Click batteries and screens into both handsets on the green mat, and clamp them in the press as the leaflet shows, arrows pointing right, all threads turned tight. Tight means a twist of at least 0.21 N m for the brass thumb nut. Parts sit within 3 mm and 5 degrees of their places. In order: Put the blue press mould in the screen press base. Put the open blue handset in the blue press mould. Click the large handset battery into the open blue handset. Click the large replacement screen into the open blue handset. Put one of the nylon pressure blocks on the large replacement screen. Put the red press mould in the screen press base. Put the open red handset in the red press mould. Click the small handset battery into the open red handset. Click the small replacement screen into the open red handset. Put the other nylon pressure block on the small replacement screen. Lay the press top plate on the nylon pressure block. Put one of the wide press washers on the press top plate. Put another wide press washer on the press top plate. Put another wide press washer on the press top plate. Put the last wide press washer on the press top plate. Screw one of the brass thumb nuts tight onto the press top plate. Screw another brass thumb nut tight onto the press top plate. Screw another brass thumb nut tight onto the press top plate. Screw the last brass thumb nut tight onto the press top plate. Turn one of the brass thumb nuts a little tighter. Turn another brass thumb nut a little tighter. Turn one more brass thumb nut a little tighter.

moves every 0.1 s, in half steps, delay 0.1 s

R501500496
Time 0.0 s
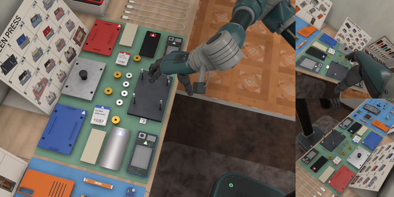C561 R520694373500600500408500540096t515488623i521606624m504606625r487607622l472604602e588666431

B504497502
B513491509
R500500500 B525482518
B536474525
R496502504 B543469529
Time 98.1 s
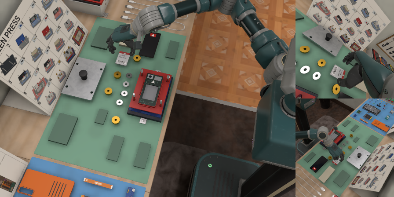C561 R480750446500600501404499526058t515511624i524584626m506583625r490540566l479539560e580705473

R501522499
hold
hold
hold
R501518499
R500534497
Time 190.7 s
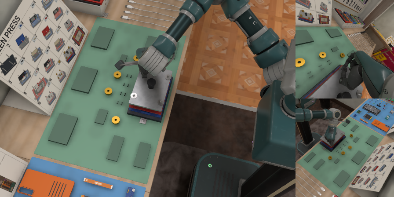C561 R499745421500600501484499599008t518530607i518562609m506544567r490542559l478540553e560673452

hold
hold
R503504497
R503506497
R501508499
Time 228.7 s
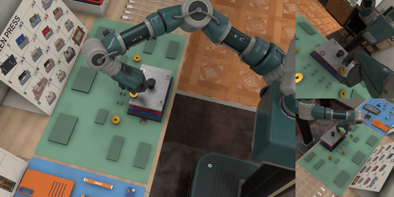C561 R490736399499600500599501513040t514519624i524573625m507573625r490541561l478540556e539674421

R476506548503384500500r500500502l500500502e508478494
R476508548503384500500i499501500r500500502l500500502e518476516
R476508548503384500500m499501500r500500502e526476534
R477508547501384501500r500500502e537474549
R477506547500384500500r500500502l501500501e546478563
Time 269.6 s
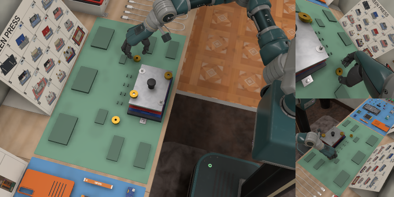C561 R494752447501600501403501477040t515519624i524574626m506574625r490540566l479539559e596698477

R501502499500520500500t500502500i500499500m500498500r500501500
R501502499500520500500t501507499i499497499m500496499r500500499
R501502499500518500500t500498500i500502500m500500501r500500501
R500500497501514501500
R501500496501508501500
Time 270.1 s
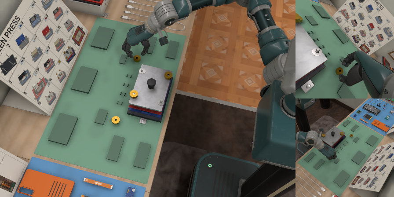C561 R494753447500600501400501495034t515523624i523571625m506572625r490540566l479539559e596698477

Rt500498501
hold
R501498499
R501500499
R501516499
R501534499
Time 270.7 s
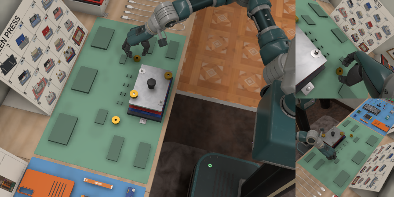C561 R494754447500600501400500496036t515521625i523572625m506572626r490540566l479539559e596699477

R501536499
R503528497
R503514497500500500500
hold
hold
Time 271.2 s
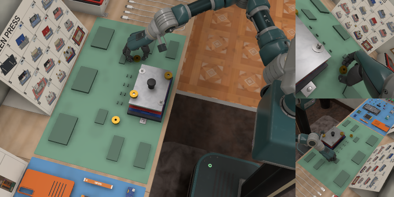C561 R494760447500600501400500496036t515521625i523572625m506572626r490540566l479539559e595700477

Rt500504500i500498501m500497500
Rt500506500i500496500m500494500
Ri500495500
Rt500505500i500493500m500494500
Rt500505500i500495500m500494500
Rt500502500i500499500m500494500
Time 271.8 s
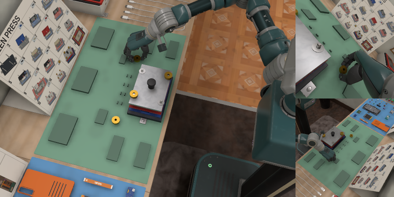C561 R494760447500600501400500496024t515527625i524566626m506565626r490540566l479539559e595700477

Rt500503499i500498499m500498499
Rt500508498i500496499m500497498r500500498l500500499
Rt501513496i499493498m500495497r500500497l500500497
Rl501500497
Rt501513497m500494498r500500497
Rt501512497i499493498r500500497l501501498
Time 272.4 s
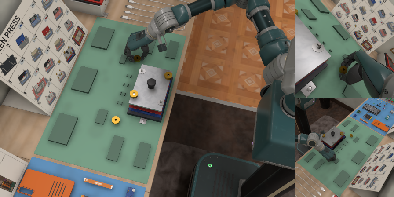C561 R494760447501600501400501496022t515528624i524566625m506564625r490540564l479539557e595700477

Rl500500498
Rr500500497l500500498
Rr500500497l500500498
R500496497
R500482497r500501497l500501498
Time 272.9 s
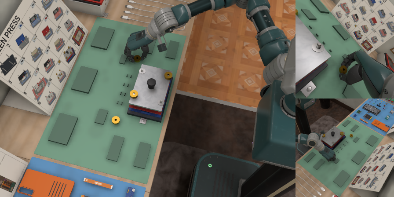C561 R494760447501600501400501496022t515528624i524565625m506564625r490540559l479540553e595700477

R500462497
R501438496
R504420487500498500500r500501499l500501499
R508414464500490500500
R512420436500482500500
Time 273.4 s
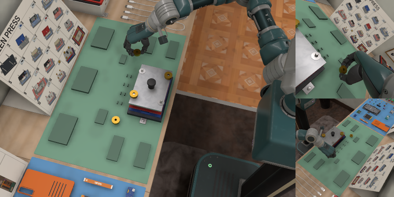C561 R495745444500600501400500493022t515528624i524565625m506564625r490541557l478541551e596697477

R517440416501478499500t502512497r499501499e483472492
R518460411501476499500e483474492
R517480418500478500500
R515496433499482499500
R509510454499488499500
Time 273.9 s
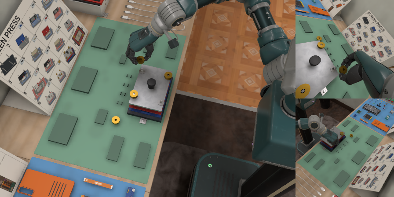C561 R498736424501600501403501475022t515528624i524565625m506564625r490542556l478542551e591691475

R504518474500492500500
R505514488
hold
hold
R500498497
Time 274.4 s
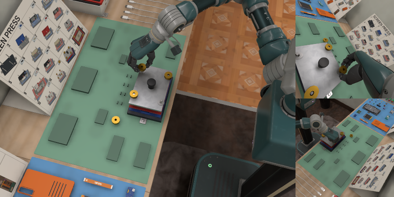C561 R499738421501600501404501471022t516528624i524565625m506564625r490542556l478542551e590692475

R500500497
R501502499
R503504500
R503506500
R501506499
R501506499
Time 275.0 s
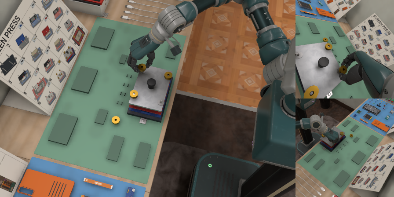C561 R499740421501600501404501471022t516528624i524565625m506564625r490542556l478542551e590693475

R501506499
hold
hold
hold
R501502496
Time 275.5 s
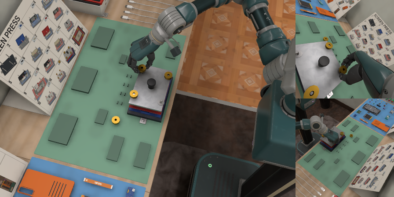C561 R499741422501600501404501471022t516528624i524565625m506564625r490542556l478542551e590693475

R503506497
R501506499
R501502499
hold
hold
R501500499500536500500
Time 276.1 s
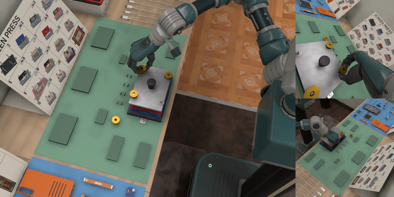C561 R499742422501600501404501473021t516528624i524565625m506563625r490542556l478542551e590694475

R501500499500572500500e480494493
R501498496501594499500
R501498496501602499500
R501498496503610500500
R501498496503612500500e412466451
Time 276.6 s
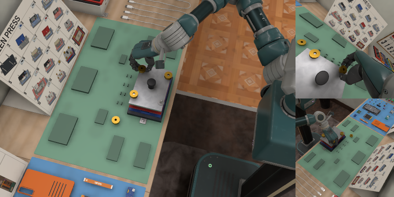C561 R499741421501600500413501549021t515528624i524565625m506563625r489542556l478542551e578689470

R501498496503612500500
R501498496503612500500e416458432
R501498496503614500500e425434419
R501498496501614499500e439414407
R503498497501614499500e447434412
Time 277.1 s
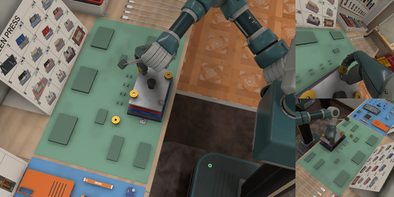C561 R499741421500600500493500600021t514528624i524565625m506563625r489542556l478542551e559675452

R503498497501614499500e455460424
R501498499501614499500e457488443
R500498497501614501500
R500498497501612501500
R501498499500612500500t504513497i499494499r500501500e481528494
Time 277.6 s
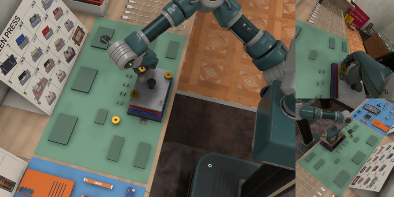C561 R499741420500600502581499559021t514528624i524565625m506563625r489542556l478542551e549673439

R501498499500612500500
R500498497499612501500
R501500499499612501500
R500498500499614501500
R500498500499614501500
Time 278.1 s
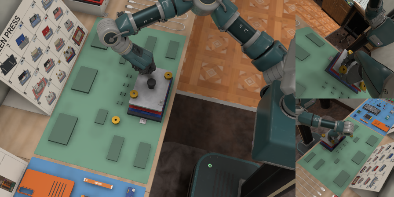C561 R499742420501600502589500455021t515528624i524565626m506564625r490543556l478542551e551678445

R501500499499614501500
R501500499499612501500e564512569
R500498500499612501500
R503500500499612501500e586512569
R503500500500614503500
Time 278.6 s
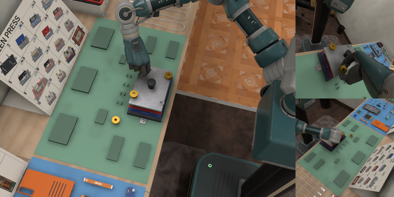C561 R499742421501600502521502402021t515529624i524566626m506564625r490543556l478542551e568679461

R503498500500614503500e595508556
R503498500500612503500
R501498499497588503500t504512497i498492498
R501498496497546503500
hold
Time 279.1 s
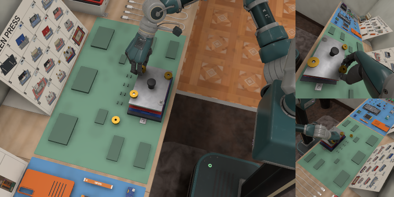C561 R499742421501600501444501417021t515529624i523566626m506564625r490543556l478542551e585677469

hold
hold
R503498497501504501500t502506499i500496499m500498499e504508504
R504498496501506501500t499500500i500501500m500501500e506510505
R504498496501508501500t500499500e506510505
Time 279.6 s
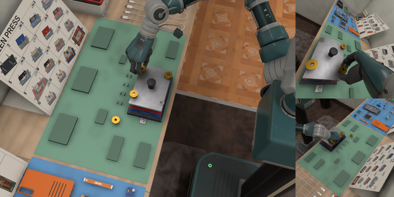C561 R499742421501600501441501419023t515527625i524566626m506564626r490543556l478542551e586678470

R503498494500500500500t500499500i500502500m500502500e500512506
R501500496500462500500t501498500i500502500m500502500
R501500499500420500500t501498500i500503500m500503500
R500500497500396500500t500494500i500506500m500508500r500499502l500499501
R501500496500388500500t500495500m500508500r500498506l501498505
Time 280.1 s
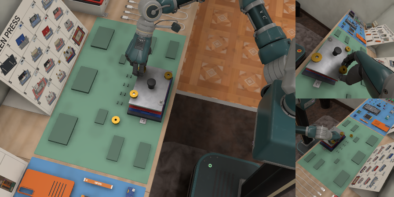C561 R499742421500600501492501400034t515523625i524571626m506571626r490542557l478541552e577684468

R501498496500386500500i500503500m500505500l500499504
R503498497500386500500m500501500r500499503l500499503e411504441
R503498497501388499500r500500502l500500502
R503498497501388499500r500500502e424494432
R501500499501386499500l501500502
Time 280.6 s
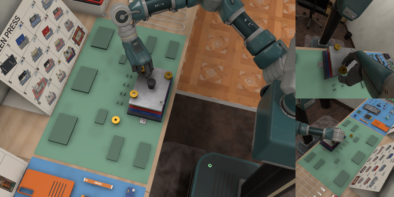C561 R499742421500600500580500441038t515520625i524573626m506574626r490541563l478540557e556685454

R501498499503386500500r500500502e447488439
R501498499503386500500r500500502l501500502e462468441
R503498500503386500500r500500502e476458449
R503498500503386500500e489450458
R503498500503386500500
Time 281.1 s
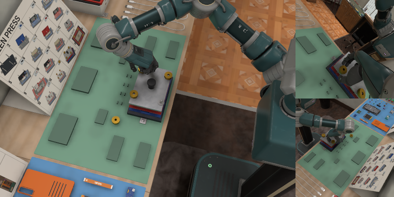C561 R499742421501600500593499537038t516520625i524573626m506574626r490541566l479540559e548677441

R501496499503386500500l500499501e511464491
R500498500501386501500
R500498500500388500500
R501498499500388500500e540478531
R501498499500388500500
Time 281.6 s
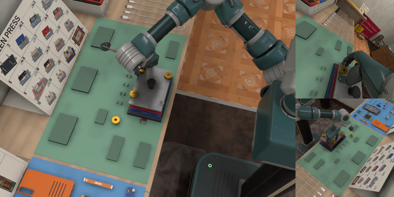C561 R499742421500600501528499596038t516520625i524573626m506574626r490541566l479539560e555670444

R503498497500386500500
R501498496500386500500
R500500497500388500500
R501500499499388499500
R501500499497388500500
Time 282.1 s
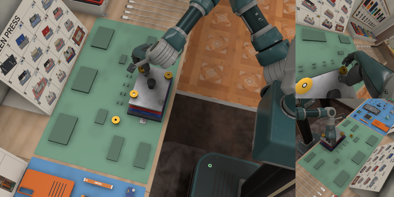C561 R499741421501600501433500574038t516520625i524573626m506574626r490541566l479539560e572672460

R501500499497388500500
R501500499499392501500e581546554
R500498497499400501500
R500498497497410503500
R500500497496424502500
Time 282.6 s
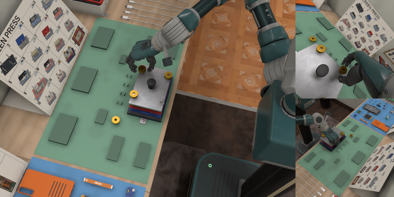C561 R499742421500600502401501484038t516520625i524573626m506574626r490541566l479539560e589682472

R500498500497454500500
hold
R500498497499498501500
hold
hold
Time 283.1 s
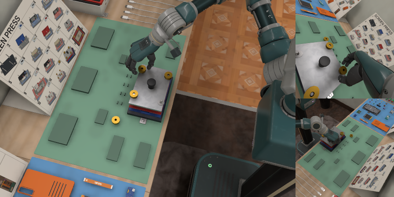C561 R499742421500600501404500471038t516520625i524573626m506574626r490541566l479539560e591685473

R501500499500502500500t499505500i500495500m500496500
R501500499501504499500t499506500i500493500m500494500
R501500496501504499500t500506500
R501498496500504500500t500506500i500493500m500494500
R503498497500504500500t500502499i500498499m500499499
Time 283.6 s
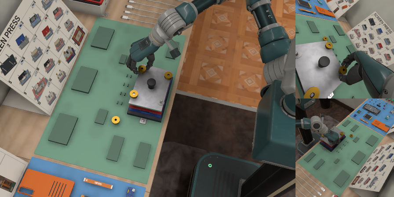C561 R499742421500600501404501474025t515526625i524565626m506566626r490541566l479539560e591685473

R501498499500510500500t501513497i499493498m500494498r500500499l500501499
R500500497500536500500t503526491i498487495m500490495r500500497l501500497
R500498497500566500500t505537484i497481493m499484493e477506496
R500498497501586499500t506541480i497479492m499484492r500500497l501501497
R499498499501600499500i497478492m499483493r500500497l501501497
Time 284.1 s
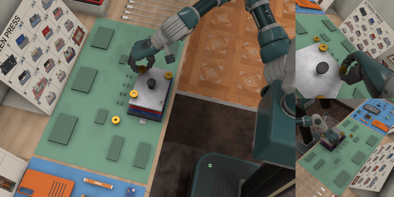C561 R499742421501600500401501514019t513529624i523564625m505562624r490540563l479539557e586684472

R499498499503608500500t507538482i497479492m500485493
R499498499504612501500t508534485i497481493m500487494r500500497l500500498
R500498500503614500500t509530489i497485495m500489496r500501497l500500498e413468438
R500498500503614500500t508523492i498488496m500492497l500500498e417466431
R501498499503614500500t508518494i499491497m500495498r500501497l500501498
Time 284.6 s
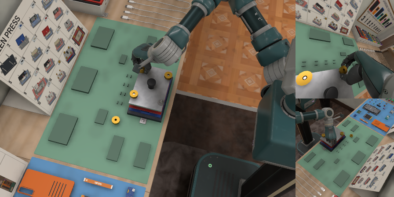C561 R499742421500600500456500590020t512528624i524564625m506562624r490541559l479540553e566676458

R501498499503612500500t507514496i499493498m500497499l500501498e433476428
R501498499501612499500t506512497i499494498m500498499r500501498e444472428
R501498499501614499500t506516496i498492498m500496499l500501499e452474430
R501498499503614500500t506523493i498488496m500493497r500502499e459490444
R501498499501612501500t506526491i498486495m500491496
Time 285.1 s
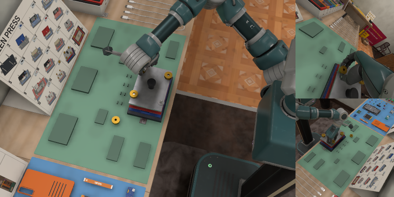C561 R499742421500600501551499586021t514528624i524564625m506563624r490542556l478541551e552670441

R503498500500612500500t506526491
R503498500500614500500e481526494
R503498500500614500500t507525491
R501498499500612500500
R503498500500612500500
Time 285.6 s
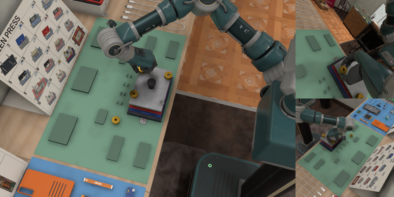C561 R499742420500600501600500505020t514529624i525564625m506563624r490543556l478542551e549676441

R503498500500612500500
R504498498500614500500
R504498498499614501500
R504498498499612501500
R503498497499612501500e576516571
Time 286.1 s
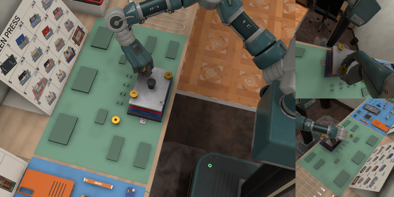C561 R499742420500600502559502419020t514528624i525564625m506562624r490543556l478542551e559678454

R503498497497612500500
R504498498497614500500t508525492e588514563
R503498497500612500500e589510553
R503498497499612501500e589506545
R503498497497592503500
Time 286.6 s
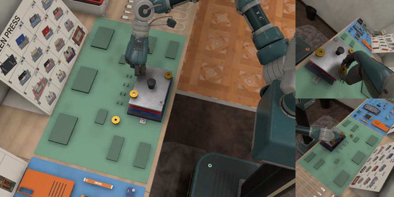C561 R499742421501600502464502407020t515528624i525564625m506562624r490543556l478542551e581680468

R504498496497550503500
Rt507522492i497486496m500493497
hold
R503498494500502500500t507522493i497487496
hold
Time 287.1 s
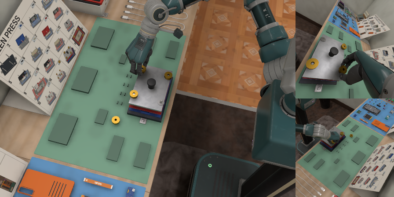C561 R499742421500600501444501417020t516528624i524564625m506562624r490543556l478542551e586678470

hold
R504498496500502500500t503513497i499492498m500496499e502510504
R504498496500506500500t500501500i500499500m500499500e505514507
R504498496500508500500t500499500i500501500m500501500e505514507
R504498496500500500500t500499500i500502500m500502500e500514506
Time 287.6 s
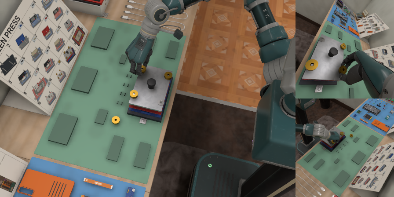C561 R499742421500600501441501419023t515526625i524565626m506563624r490543556l478542551e586680470

R503500497500462500500t501499500i500502500m500502500e476524500
R503500497500420500500t501498500i500503500m500503500
R501502499499396499500t501494500i500506500m500507500r500499502l500499501
R503500497499390499500t500495500m500509500r500497506l501498505
R501498496500386500500m500506501r500498504l500499504
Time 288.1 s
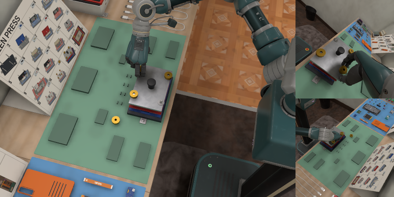C561 R499742421500600501503501400035t516521625i524571626m506571625r490542558l478541552e573686466

R501498496500386500500m500502501r500499506l500499503e408500438
R503498497501386499500r500499504l500500502
R501498499503386500500m500499500r500499505
R501498499503386500500r500500502
R501500499503388500500r500500502l500500502e449482438
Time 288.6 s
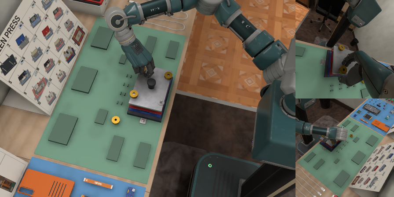C561 R499742421500600500587500450038t515520625i524573626m506573625r490540565l478540557e553687451

R501498499503388500500e463460440
R503496500503386500500e476446443
R503498500503386500500t500501500l501499502e491450459
R503498500503386500500
R503498500501386499500
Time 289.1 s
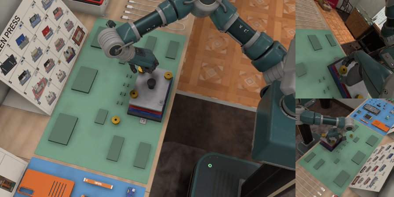C561 R500742421500600500588500547037t515521625i524573626m506573625r490540566l479539559e549676441

R500498500501388499500
R501498499500388500500
R500498497500388500500
R501498499500386500500
R500500497500386500500
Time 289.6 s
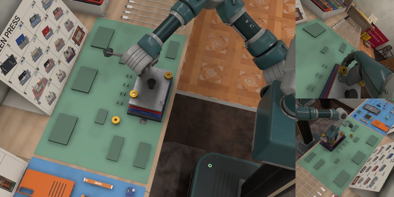C561 R499742421501600501507499600037t516521625i524573626m506573625r490540566l479539560e557671448

R501500496500388500500
R501498496500388500500e576508565
R501498499497388500500
R501498499497388500500
R501500499499390501500e588542563
